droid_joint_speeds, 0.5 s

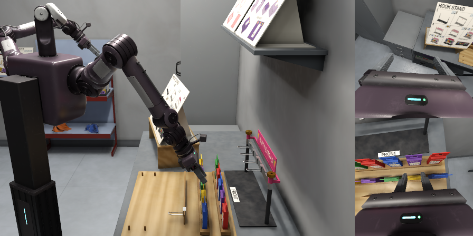R joints 33 132 -101 112 -3 -9 137, 139 -695 166, 26 -47 -85, -87 -49 1, 36. L joints 143 58 -121 96 -53 31 97, 587 221 510, 48 -50 -72, -72 -69 0, 110. Torso joints 850. Base. Camera -929 -1208 827, 81 48 -33, 51 -86 0

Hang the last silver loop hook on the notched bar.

[0.09, -0.20, -0.83, 0.13, 0.78, -0.29, -0.34, 0.67, 0.00, -0.01, 0.00, -0.01, 0.00, 0.01, 0.00, 0.00, -0.003, 0.000, 0.000, 0.000]
